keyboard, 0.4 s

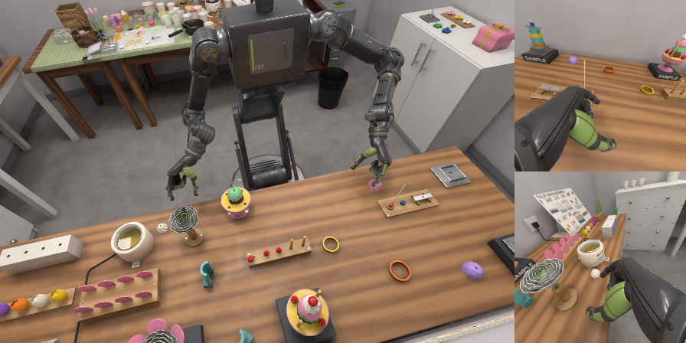R -293 724 478, 13 71 -69, -98 0 -19, 45, tips 15 6 124, 15 88 125, 6 44 74, -10 40 66, -22 39 60. L 342 745 553, -56 73 -39, -56 0 83, 54, tips 15 0 125, 15 -94 126, 7 -43 74, -10 -40 66, -22 -39 60. Base. Camera 820, -4 79 62, 100 6 0

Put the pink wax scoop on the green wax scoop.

L> d67 f20 w23 q8
